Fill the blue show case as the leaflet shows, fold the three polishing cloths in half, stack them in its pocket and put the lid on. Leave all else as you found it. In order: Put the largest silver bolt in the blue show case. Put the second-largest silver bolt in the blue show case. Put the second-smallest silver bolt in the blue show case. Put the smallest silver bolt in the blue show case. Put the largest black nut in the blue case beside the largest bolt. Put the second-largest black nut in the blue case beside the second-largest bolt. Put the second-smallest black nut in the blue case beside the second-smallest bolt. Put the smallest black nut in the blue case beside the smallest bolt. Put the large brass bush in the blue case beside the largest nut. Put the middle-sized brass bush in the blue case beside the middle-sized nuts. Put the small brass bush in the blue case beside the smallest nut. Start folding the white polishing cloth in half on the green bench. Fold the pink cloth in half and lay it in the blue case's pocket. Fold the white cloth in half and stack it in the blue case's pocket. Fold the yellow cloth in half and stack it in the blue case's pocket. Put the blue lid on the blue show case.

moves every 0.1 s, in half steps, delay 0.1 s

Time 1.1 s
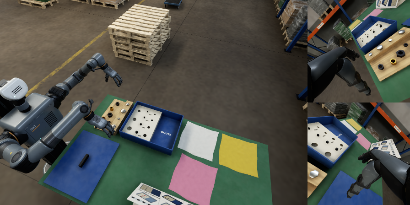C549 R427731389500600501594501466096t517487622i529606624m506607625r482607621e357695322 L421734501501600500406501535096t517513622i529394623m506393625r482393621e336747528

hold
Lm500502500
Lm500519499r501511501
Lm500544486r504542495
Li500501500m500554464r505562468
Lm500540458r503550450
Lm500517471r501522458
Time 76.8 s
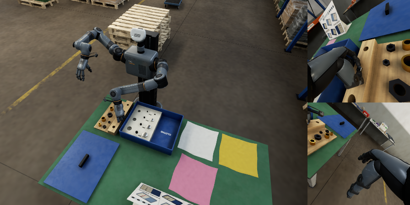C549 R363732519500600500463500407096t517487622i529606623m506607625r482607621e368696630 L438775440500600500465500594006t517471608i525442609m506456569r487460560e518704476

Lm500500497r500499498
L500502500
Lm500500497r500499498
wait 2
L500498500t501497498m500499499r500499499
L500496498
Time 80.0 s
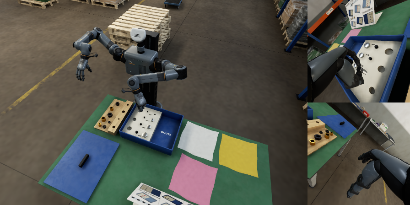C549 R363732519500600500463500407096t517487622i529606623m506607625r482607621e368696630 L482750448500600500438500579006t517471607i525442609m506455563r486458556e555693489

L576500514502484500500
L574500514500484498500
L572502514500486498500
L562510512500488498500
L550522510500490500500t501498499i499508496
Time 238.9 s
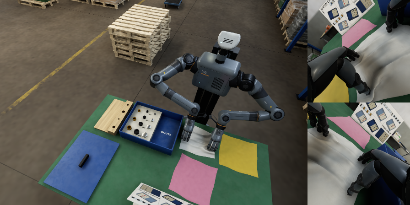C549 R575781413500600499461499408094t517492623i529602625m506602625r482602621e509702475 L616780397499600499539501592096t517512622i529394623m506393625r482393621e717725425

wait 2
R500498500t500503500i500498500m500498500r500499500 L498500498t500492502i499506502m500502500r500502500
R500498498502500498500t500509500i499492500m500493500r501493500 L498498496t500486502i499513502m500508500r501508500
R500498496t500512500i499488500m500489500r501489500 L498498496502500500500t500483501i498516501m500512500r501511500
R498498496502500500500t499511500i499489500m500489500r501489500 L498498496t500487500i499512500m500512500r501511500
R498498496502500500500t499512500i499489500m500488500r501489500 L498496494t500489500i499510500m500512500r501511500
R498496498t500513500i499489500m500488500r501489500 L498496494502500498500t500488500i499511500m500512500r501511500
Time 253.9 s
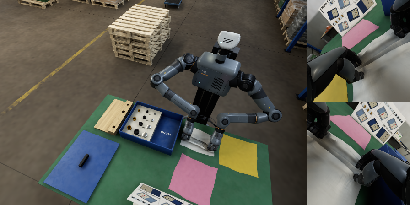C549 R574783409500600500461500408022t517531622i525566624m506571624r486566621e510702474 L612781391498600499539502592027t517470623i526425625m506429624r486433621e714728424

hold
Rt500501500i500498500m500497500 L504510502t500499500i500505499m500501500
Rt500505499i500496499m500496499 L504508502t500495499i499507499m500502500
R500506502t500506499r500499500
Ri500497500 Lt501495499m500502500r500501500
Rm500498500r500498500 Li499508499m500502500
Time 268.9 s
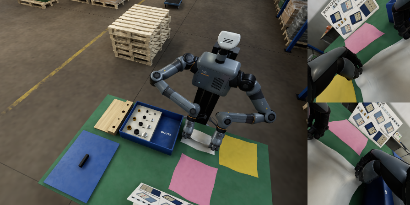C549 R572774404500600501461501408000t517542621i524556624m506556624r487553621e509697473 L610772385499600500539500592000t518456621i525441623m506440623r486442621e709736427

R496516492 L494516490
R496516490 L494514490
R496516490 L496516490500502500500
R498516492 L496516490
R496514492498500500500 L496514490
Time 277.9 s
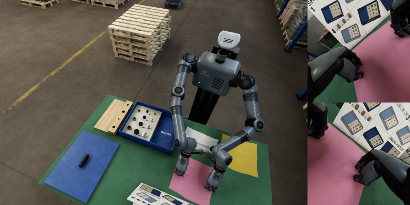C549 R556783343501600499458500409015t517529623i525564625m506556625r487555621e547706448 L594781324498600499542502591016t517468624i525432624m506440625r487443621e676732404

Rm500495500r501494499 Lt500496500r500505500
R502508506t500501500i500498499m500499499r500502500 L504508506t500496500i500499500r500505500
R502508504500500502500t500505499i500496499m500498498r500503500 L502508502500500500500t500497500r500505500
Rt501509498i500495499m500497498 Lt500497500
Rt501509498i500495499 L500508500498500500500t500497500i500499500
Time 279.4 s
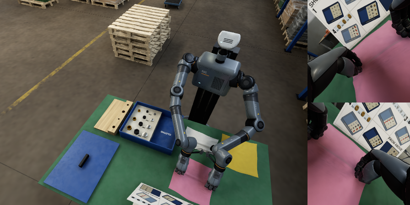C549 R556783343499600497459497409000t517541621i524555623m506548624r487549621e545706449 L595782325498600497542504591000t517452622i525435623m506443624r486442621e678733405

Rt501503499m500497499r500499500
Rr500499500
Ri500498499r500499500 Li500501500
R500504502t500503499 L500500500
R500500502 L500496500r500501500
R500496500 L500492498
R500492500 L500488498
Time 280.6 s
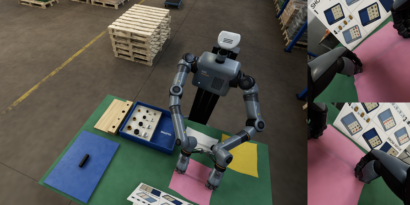C549 R556782344500600498458498409000t517541621i524553623m506547624r487548621e543705449 L595780325498600497542504591000t517454624i525437624m506446625r487448621e678732404

Rt499494502i501506501m500510501r499508500 Lt500508500i500505500m500497500r499494500
R500498500502500498500t500489501i501511501m500515501r499513500 L498498498502500498500t500512500i500498500m500491500r499492500
R498498498504500498500m500513500 L498498496506500498500t500514500i501494500m500488500r499488500
R498498496506500498500t500494500m500509500r499509500 L498498496506500498500
R498496494506500498500i500502500r499506500 L498498496506500498500
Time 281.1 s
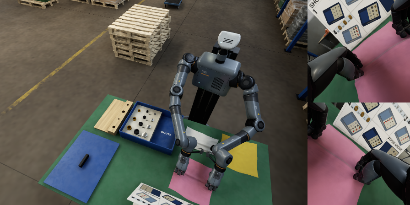C549 R556782344500600499458499409015t517531624i525563625m506560625r486559621e544705449 L595780324499600499542501591012t517467624i525438625m506439625r486440621e677731404

R498496496506500498500 L496498496506500498500
R498496496506500498500r500502500 L498498494506500496500
R498498496506500498500 L498498496506500496500
R498500496506500496500 L498500496506498498500
R498502498 L498504498506500498500
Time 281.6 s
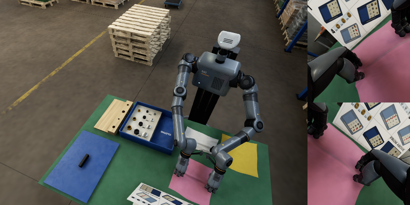C549 R555781342503600505459506409020t517529624i525565625m506565625r486565621e551705446 L594779323502600505542495591020t517472624i525435625m506435625r486435621e673730402

R500502498502500498500 L498502498504500498500
R500504498504500498500 L500504500
R500504500 L500504500502500500500
hold
L500500500
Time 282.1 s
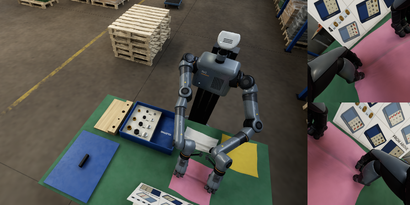C549 R555782342505599509459510409020t517529624i525565625m506565625r486565621e559704445 L594780323503600509542491590020t517472624i525435625m506435625r486435621e671729401

hold
hold
hold
R500502500 L502502500
R500506500 L500506500
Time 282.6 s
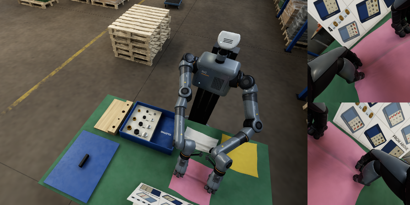C549 R555782342505600509459510409020t517529624i525565625m506565625r486565621e559705445 L594780323503600509542491590020t517472624i525435625m506435625r486435621e671729401

R502506500 L500508502
R502506502 L500508502
R502508502 L500510502
hold
Li500499500
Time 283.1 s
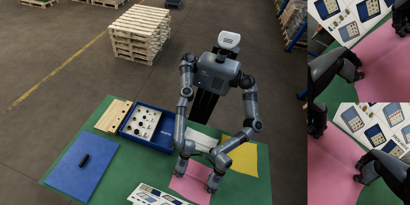C549 R555783342504600508459509409020t517529624i525565625m506565625r486565621e562704444 L594781323502600508542492591020t517472624i525435624m506435625r486435621e671729401

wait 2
Lm500499500
L502510504
R504508506m500501499 L502510506
R506508508 L504510508i500499501
R504508510 L504510510
R506508512i500498499 L504510512i500501500
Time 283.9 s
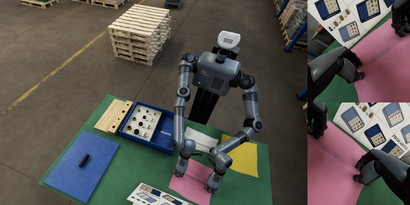C549 R555782343504600508459509409021t517529624i525567625m506566624r486565621e556705445 L594781323502600507542492591022t517472624i525433625m506434625r486435621e672729401

R506508512m500499501 L504512512
R506508510i500495499 L504512510i500504499
R504508510 L504510512i499506499
R504508512i499494499 L504510512i499508499
R504508512 L504510512
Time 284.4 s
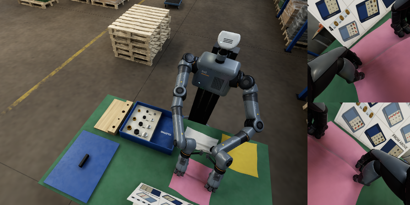C549 R556782344505600508459509409022t517529624i525569625m506565625r486565621e550706447 L595781325502600507542492591023t517472624i526431625m506434625r486435621e674730402

R504508512i499493499 L506510512i499508498
R506506510i499493499 L506510510
R504506508 L504510508i499507498
R502506506i500495499 Lm500501500
Ri500499499 Li500499500
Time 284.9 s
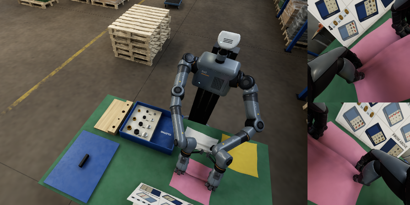C549 R557783346504600508459509409018t517529624i525561624m506565625r486565621e547706448 L596781327502600508542492590019t517472624i525439624m506433625r486435621e675731403

Ri500503500 Li500496501
Ri500504501m500499499
Ri500504501 Lm500503500
hold
Li500498501m500504500
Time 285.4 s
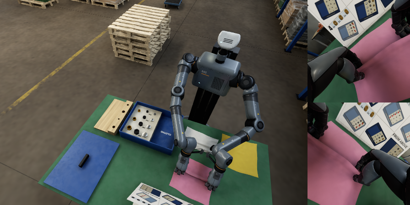C549 R557783346505600508459509409020t517529624i525563624m506565624r486565621e546706448 L596781327502600508542492590021t517472624i525436624m506434625r486435621e675731403

hold
Ri500502501
L502508502i500498500
Ri500502501 Lm500499500
hold
R500506502500500500500i500503501 L502508502500500498500m500498500
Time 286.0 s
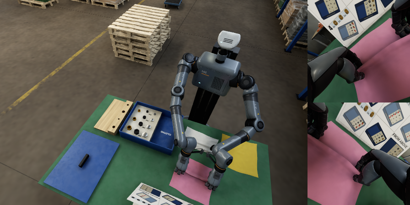C549 R557782347505600508459509409020t517529624i525564625m506565624r486565621e546706448 L596781327502600508542492590020t517472624i525435624m506437625r486435621e675731403

R502508502498500502500 L502510504498500500500
R502508504496500504500i500503500 L502510504496500502500
R502508504496500502500 L502510504496500502500
R502508504496500502500i500503500 L502510504496500502500
R502508504496500502500 L502510506496500502500
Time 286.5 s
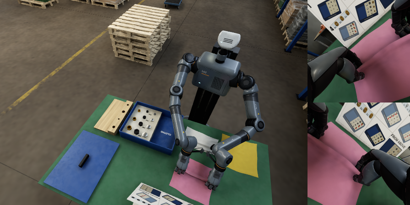C549 R557783347503600505458506409020t517529624i525565624m506565624r486565621e544706449 L596781328501600504542496591021t517472624i525434625m506435625r486435621e677732404

R502506504496500502500 L502510506496500500500
R502508504496500502500i500501501 L502510506496500500500i500501500
R502508504496500502500 L502510504498500502500i500502500
L502510504
Li500503500
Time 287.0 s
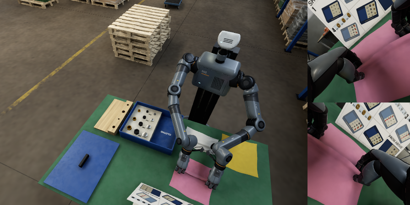C549 R557783348501600500458500409021t517529624i525567625m506565624r486565621e540705450 L596781328498600499542501591022t517472624i525433625m506435625r486435621e680733406

Rt500499500i500499500 Li500504500
hold
Rt500504500i499493499m500496500r500496500 Lt500495500m500505500r501506500
L500510502500500498500i500503499
R502506502500498502500t500505500i500498499m500496500r500495500 Lt500495500m500505500r501506499
Rt500506500m500496501r500495500 Lt500495500i500502499m500506500r501506499
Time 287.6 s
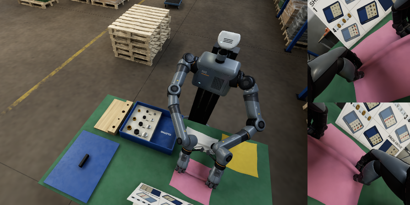C549 R558783348501600499458500409015t516531624i525562625m506562624r486562621e540705450 L596781328498600498541502591015t517468624i525433625m506439625r486440621e680733406

Rm500496501r500495500 L502508502t500495500m500506500r500506500
Rt501506499m500495500r500495500 L500508500500502500500t500495500m500506500
R498508498498500500500t501508499i500501500m500494499r500495500 L500508498t500494499m500506499r500505500
Rt501503499m500494499r500495500 L500508498498500500500t500493499m500506499r500506500
Rm500494499r500495500 Lt500493499m500506499
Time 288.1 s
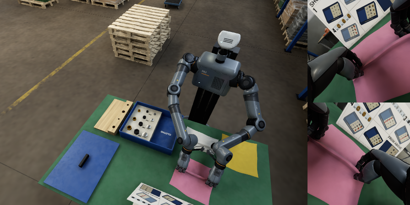C549 R558783348500600498459498409011t516533625i525564624m506556625r487554621e539705450 L596781329498600498542502591006t517464624i525435625m506447625r487448621e680733406

R496508498i500501500m500494499r500495500 Lt500492499m500505500
Rt501506499m500498499r500503500 Lt500491499
Rt501510498i500498500m500498498 Lt501491498i500502500m500502499r500497500
Rt501514496i500496499m500497497 L500508498t501487496i500506499m500504498r500498500
Rt501514496i500496499m500496498 Lt502484494i499507498m500505497r500499500
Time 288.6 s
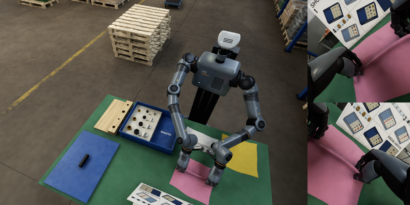C549 R558783348500600498459498409010t517533624i525564624m506555625r487554621e539705451 L596781329498600498542503591003t517462625i525436625m506450626r487451621e680734406

Ri500497499
L500506498t501487496
Li500501500
hold
hold
L500508498
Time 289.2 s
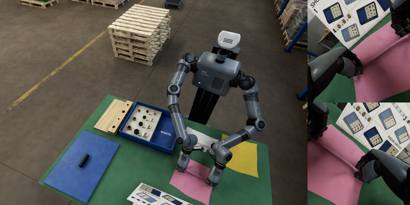C549 R558783348500600498459498409001t517540623i525561623m506554624r487554621e539705451 L596781329498600497542503591000t518459624i525442623m506449625r487450621e680734406

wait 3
L500506498
R498504498
L500504498
R498502500
L500502498
R498500500
R500498500 L500498498
R500496500 L502496498
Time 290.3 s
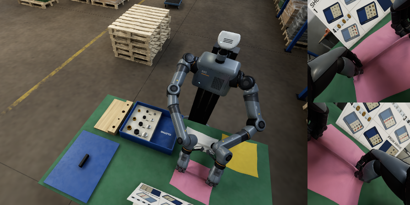C549 R558783348500600498459498409001t517540622i525562623m506554625r487554621e539705451 L596781329498600498542503591000t518459624i525442623m506449625r487450621e681734406

R500492500 L500492498
R500488500 L500490500
R500486500 L500488500
R500488500 L500488500
R500488500 L500488500
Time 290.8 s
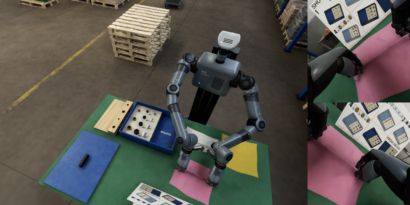C549 R558780348500600498459498409001t517541622i525562623m506554625r487554621e538704451 L596779329498600498542503591000t518458624i525442623m506449626r487450621e681733406

R500488500 L500488500
R498488500 L500488500
R498490502 L500488500
R500494502
hold
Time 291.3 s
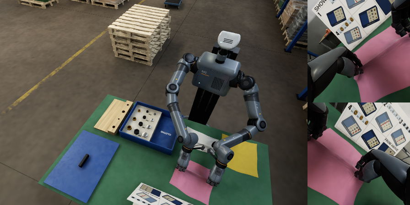C549 R557777348500600498459498409001t517541622i525562623m506554625r487554621e537702451 L596776328498600498542503591000t518458624i525442623m506449626r487450621e681732405

hold
hold
R500492500 L500492502
R500484500 L500484502
R500478502500502500500 L500478500
R500474502 L500474500
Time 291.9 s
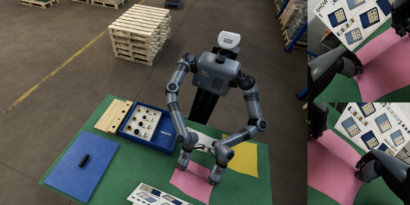C549 R558775348500600498459498409001t517541622i525562623m506554625r487554621e536701451 L596774329498600498542503591000t518458624i525442623m506449626r487450621e681732405

R500470500 L500470502
R500466500 L500466502502500500500
R500462502 L500462500
R500458502 L500458502
R500454504500502500500 L500452502500502500500
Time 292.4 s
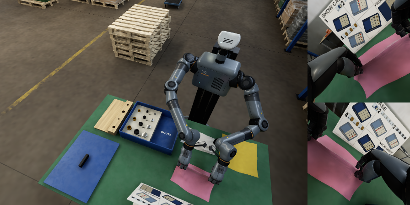C549 R558767348500600498458498409001t517541622i525562623m506554625r487554621e534697451 L596765329498600498542502591000t518458624i525442623m506449626r487450621e682729403

R502450506 L500448502
R502446508500504500500 L500448504500504500500
R502448512502504500500 L498448506
R502448512502504500500 L498448506500504500500e504476486
R504450514500506500500 L498448508502506498500
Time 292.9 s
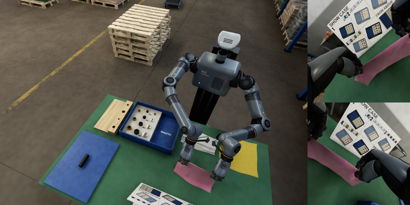C549 R558753350500600498456498410001t517541622i525562623m506554625r487554621e530689453 L596751330498600498544503590000t518458624i525442623m506449626r487450621e683725401

R504450520500508500500 L498450508502508500500
R504452526502510500500 L496450510500510500500
R504452532502514500500 L492452514500514500500
R506456540500518500500 L490456518500518500500
R506464544500520500500 L488464518500520500500
